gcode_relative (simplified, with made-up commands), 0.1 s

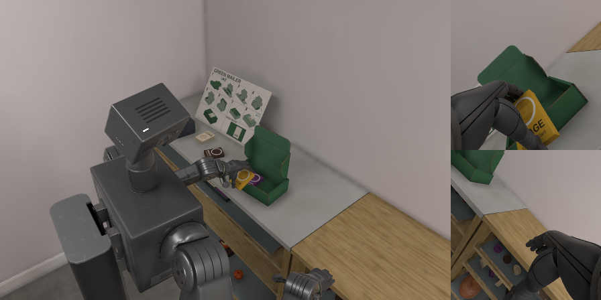R 419 -250 100, 17 4 -98, 95 25 17, 81, tips 13 -10 103, 18 89 104, 3 90 106, -10 90 102, -24 88 86. L 528 258 113, 40 3 -91, -91 -8 -40, 81, tips 12 11 103, 18 -88 104, 3 -87 106, -10 -87 103, -24 -84 88. Base. Camera -134 -610 1053, 45 67 -59, 83 -55 0

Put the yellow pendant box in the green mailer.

T2 G91 G1 X16.4 Y-6.1 Z-2.5 A-0.3 B1.9 C0.0 S70.5
